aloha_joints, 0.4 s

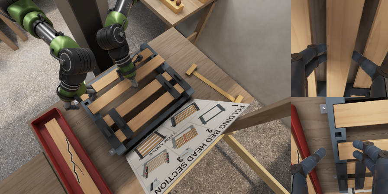R joints -22 -6 101 -39 -97 -88, 418 -155 120, 0 2 -100, -27 96 2, 52, tips 0 -35 146, 12 34 146, -12 34 146. L joints -38 -11 99 -34 -66 -118, 388 50 83, 0 0 -100, 96 27 -1, 44, tips 0 31 145, 12 -30 146, -12 -30 147. Torso joints 770. Base. Camera 707 -34 724, -32 18 -93, 42 91 4
[-0.668, -0.194, 1.730, -0.601, -1.158, -2.056, 0.35, 0.000, 0.031, 0.145, 0.012, -0.030, 0.146, -0.012, -0.030, 0.147, -0.388, -0.104, 1.755, -0.683, -1.698, -1.529, 0.41, 0.000, -0.035, 0.146, 0.012, 0.034, 0.146, -0.012, 0.034, 0.146, 0.770, 0.000, 0.000, 0.000]

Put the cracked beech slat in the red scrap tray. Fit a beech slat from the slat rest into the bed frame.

[-0.722, -0.220, 1.704, -0.725, -1.096, -1.933, 0.23, 0.000, 0.006, 0.137, 0.012, -0.009, 0.141, -0.012, -0.009, 0.141, -0.386, -0.103, 1.754, -0.681, -1.700, -1.530, 0.41, 0.000, -0.035, 0.146, 0.012, 0.033, 0.146, -0.012, 0.034, 0.146, 0.770, 0.000, 0.000, 0.000]
